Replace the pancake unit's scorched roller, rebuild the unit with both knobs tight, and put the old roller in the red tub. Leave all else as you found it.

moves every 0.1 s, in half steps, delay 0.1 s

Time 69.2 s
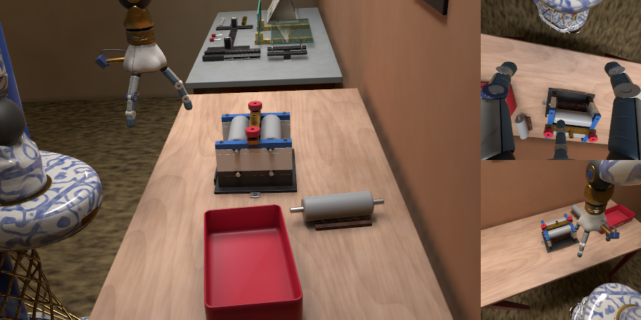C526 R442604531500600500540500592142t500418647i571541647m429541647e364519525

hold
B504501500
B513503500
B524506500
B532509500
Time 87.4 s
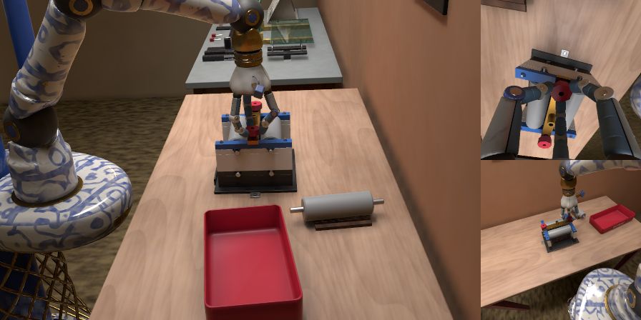C526 R498618527500600500401500512025t500479645i518511646m482510645e423535501

R498492499500414500500e506514468
R498492499500440500500e509518461
R499492497500468500500e507514471
hold
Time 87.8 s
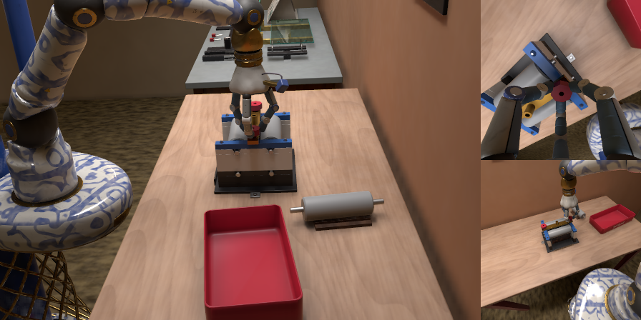C526 R497618527500600500406500466025t500480645i518511646m483510646e425539494

hold
R499492497500498500500t500522488i469480478m531485479e500504493
R499492497500496500500t500508497i488492495m512495495e502508487
R499496497t500499500i501500500m500501500e503508485
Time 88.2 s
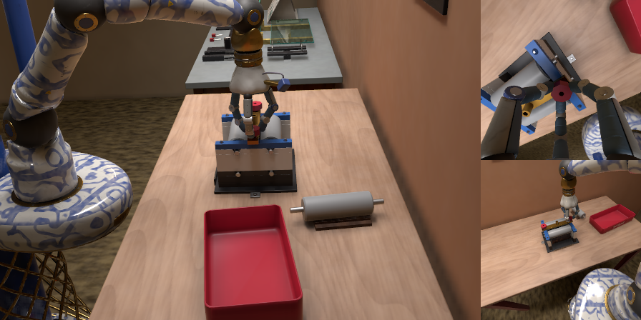C526 R497618527500600500407500463026t500479645i519512646m482510646e425540493

R499500497500504500500i501500500m500501500e503508488
R499502497500522500500t500499499i501500499m500501499e502508489
R499502497500544500500t500499499i502501499m499501499
R498502499500576500500t500497499i503502499m498502499
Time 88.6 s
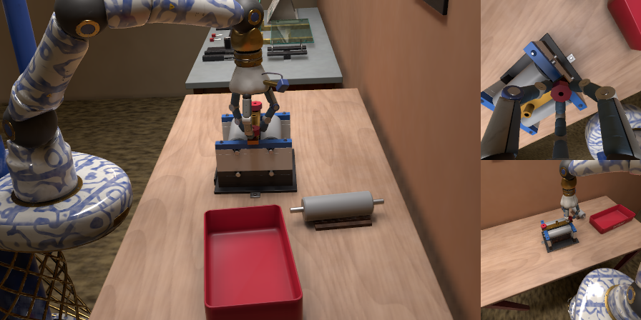C526 R497618527500600500403500477032t500476645i520513646m479511646e426541491

R500500500500600500500t500497500i503502500
R500500500500612500500
R500500500500614500500i502501501m497502501
R500498500501614498500t500499501
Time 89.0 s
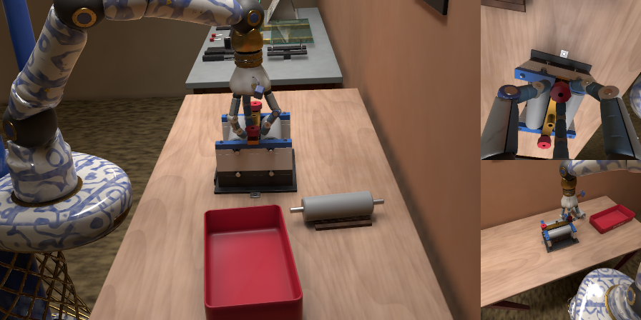C526 R497618527500600500414500551037t500473645i523514646m477513646e424537497

R500498500501614498500
R500498500500614500500t500498501i501500500
R500500500500614500500i501500500
R500500500500614500500m499500500
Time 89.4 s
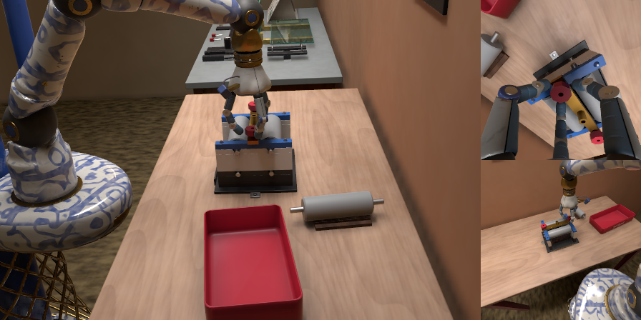C526 R498618527500600500480500598041t500471646i525515646m476514646e422534504

R498498499500612500500
R500498500500614500500
R500498500500614500500
R499500502501614498500
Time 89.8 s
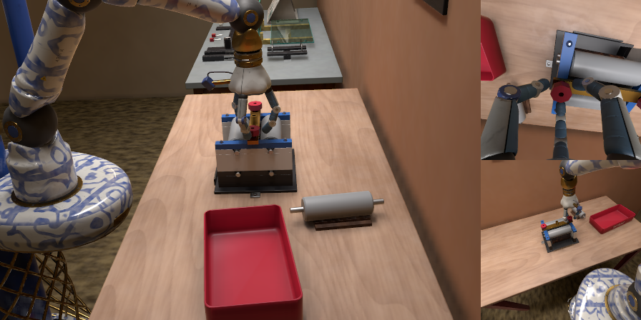C526 R497618527500600500559500581042t500471646i525515646m475514646e421533509

R500500500501614498500
R500500500500612500500
R500500500502614501500
R500500500501614498500
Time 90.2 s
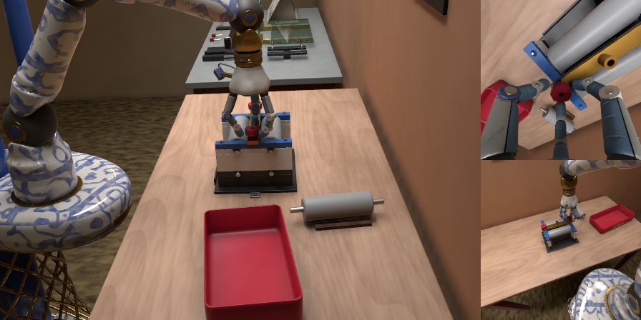C526 R497618527500600500599500512042t500471646i525515647m475514646e421532513

R500498500501614498500
R500498500500614500500
R500498500500614500500
R497500501500614500500
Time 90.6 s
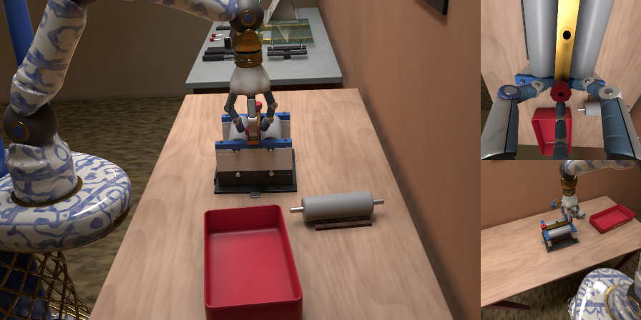C526 R498618527500600500576500435042t500471646i525515647m475514646e420531517

R497500501501614498500
R500500500501614498500
R500500500500614500500
R500500500500614500500
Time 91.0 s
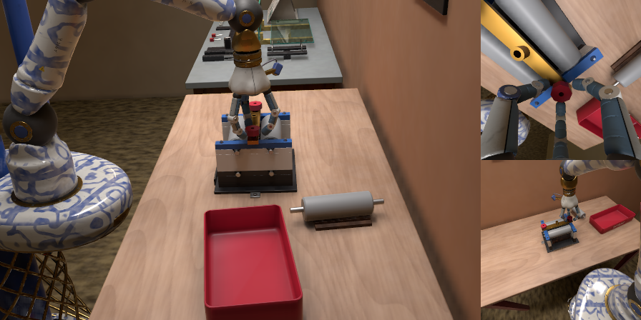C526 R497618527500600500503500400042t500471646i525515647m475514646e420531521

R500500500500614500500
R500498500500614500500
R500498500500614500500
R500500500501614498500
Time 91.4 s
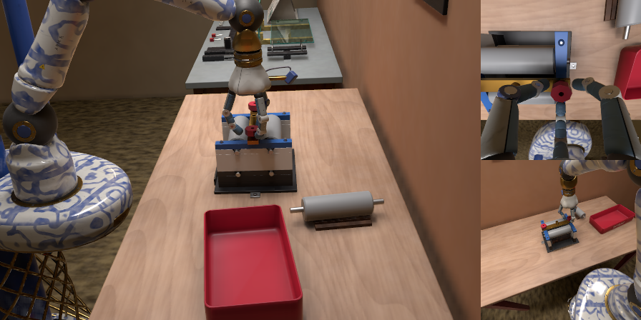C526 R497618527500600500429500430042t500471646i525515647m475514646e420531525

R500500500501610498500
R498500499500588500500
R500500500500562500500e501502520
R500500500500532500500
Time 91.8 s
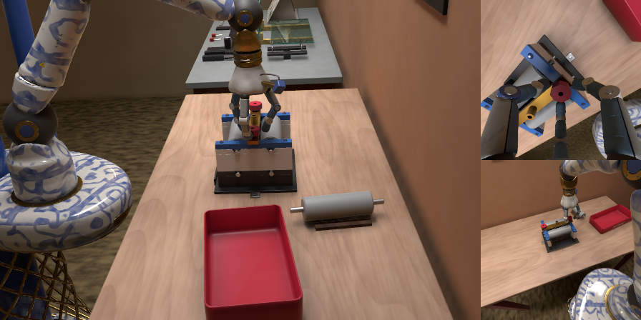C526 R497618527500600500401500487042t500471646i525515647m475514646e420531528

hold
hold
R500498500500496500500t500502500i498498500m502499500
R500498500499494502500t500504500i496497500m504498500
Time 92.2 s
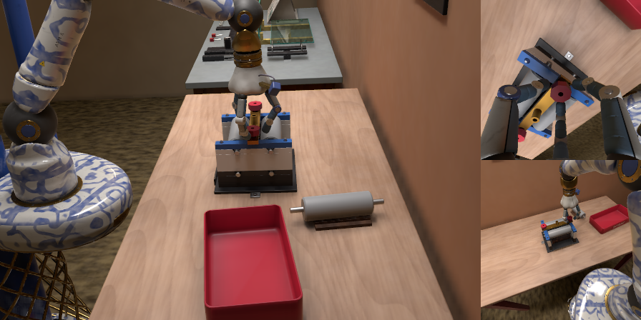C526 R497618527500600500400500491041t500471646i525514646m475514646e420531529

R500500500499494502500t500504500m504498500
R500500500500494500500t500504500i496498500m504498500
R500498500501490498500t500504500i496498500m504498500
R500498500500482500500t500504500i496498500m504498500
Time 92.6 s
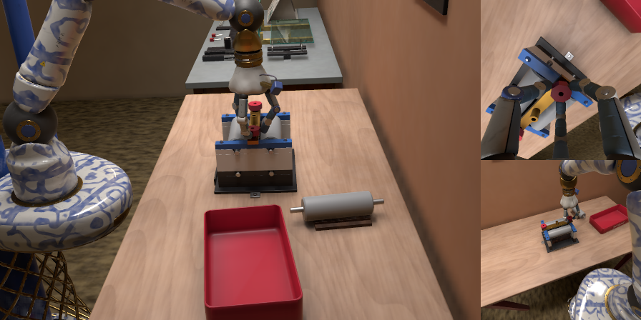C526 R498618527500600500401500486031t500476647i520512647m480512647e420531529

R500500500500470500500t500499500i500499500m504498500
R500500500500454500500t500512495i484490492m515491492
R498500499500426500500t500525487i470482479m529483480
R500500500500402500500t500527485i467481476m532483476
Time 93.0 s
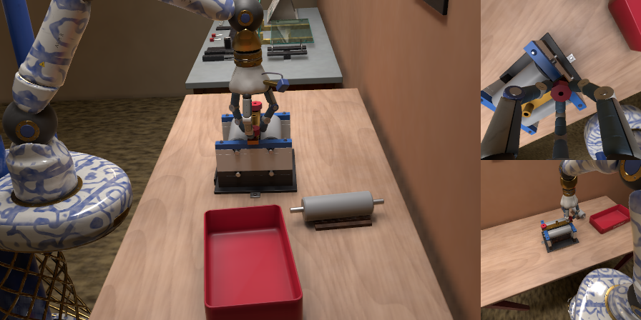C526 R497618527500600500412500453026t500478646i519511646m482509646e420531527

R500498500500392500500i468480476
R500496500500388500500t500528483i465478472m535482473
R500496500500388500500t500531481i463476468m538481469
R500496500500388500500
